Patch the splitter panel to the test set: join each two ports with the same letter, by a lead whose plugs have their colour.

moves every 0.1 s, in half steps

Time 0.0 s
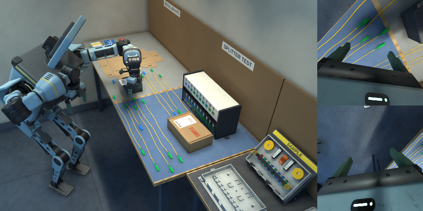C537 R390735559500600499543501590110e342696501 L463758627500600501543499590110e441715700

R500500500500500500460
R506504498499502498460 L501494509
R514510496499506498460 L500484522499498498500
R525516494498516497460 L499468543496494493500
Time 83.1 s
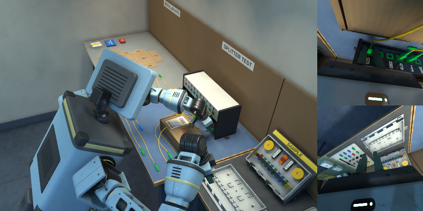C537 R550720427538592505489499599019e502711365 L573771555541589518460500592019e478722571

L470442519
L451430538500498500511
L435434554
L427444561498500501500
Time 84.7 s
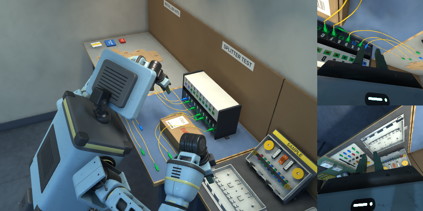C537 R550719427538592505489499599019e502711365 L513743607534589530433501575030e423709622

L415498578501468502500
L416498580500468500500
L418500579500468500500e425512512
L416502577501466502500e432512508
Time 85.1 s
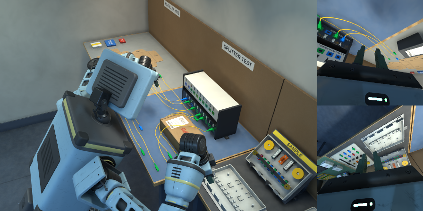C537 R550719427538592505489499599019e502711365 L492742627525589538416500554030e406712626

L416506577501466502500e432516505
L416506577500468500500
L415508578500468500500
L415510578501468502500
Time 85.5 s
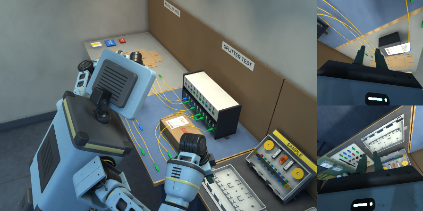C537 R550720427538592505489499599019e502711365 L474743644515589543405500532030e392717626

L416514577501468502500
L419514578503468501500
L419516578503468501500
L418520576500472500500
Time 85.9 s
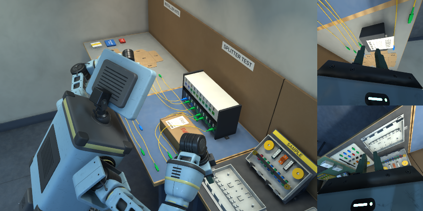C537 R550720427538592505489499599019e502711365 L456747660504588547400500508030e381722625

L420522575500484500500
L420524575
L420528572
L422534571
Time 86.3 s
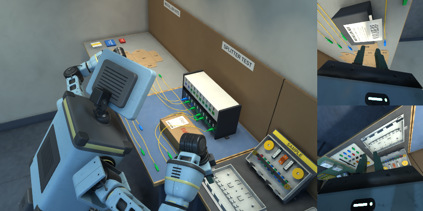C537 R550719427538592505489499599019e502711365 L438752677500589546400500501030e370726622

L424540570
Re500498500 L427546568e470518486
L434554564e478520488
L441562557
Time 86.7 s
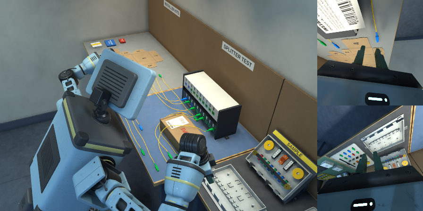C537 R550720427538592505489499599019e502711365 L423762692501589546400500501030e363730619

L455568541
L471562526
L488542510
L497520502
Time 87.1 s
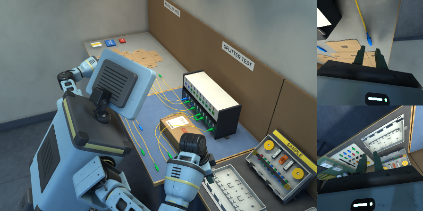C537 R550719427538592505489499599019e502711365 L416775698500589546400500501030e361731618

L502508499
hold
hold
hold
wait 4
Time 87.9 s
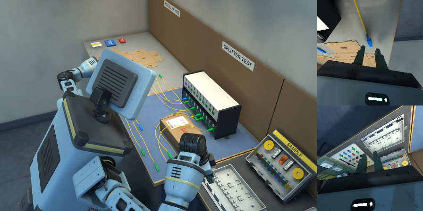C537 R550719427538592505489499599019e502711365 L416776698501589546400500501030e361731618

L506508501
L508520502501500502500
L506528501
L503528501
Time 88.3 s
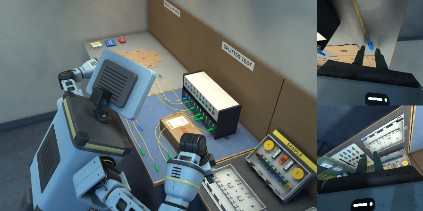C537 R550720427538592505489499599019e502711365 L417780698500588547400499501030e362730619

L501526502
L500520500
L500512500
hold
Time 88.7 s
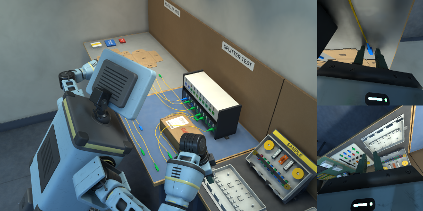C537 R550720427538592505489499599019e502711365 L417784698500588547400499501030e362730619

hold
L500502500500500500470
hold
hold
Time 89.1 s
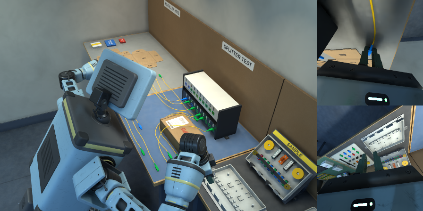C537 R550720427538592505489499599019e502711365 L418784698500588547400499501011e362730619

hold
hold
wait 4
L499482498
L500458496
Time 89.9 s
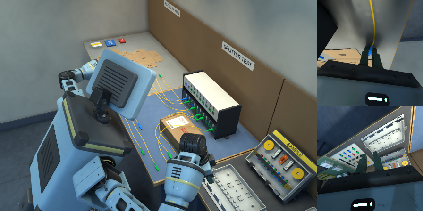C537 R550720427538592505489499599019e502711365 L417783698500588547400499501011e362730619

L502428485
L504410469500504500500e491506494
L511408450500512500500
L517418434500520500500
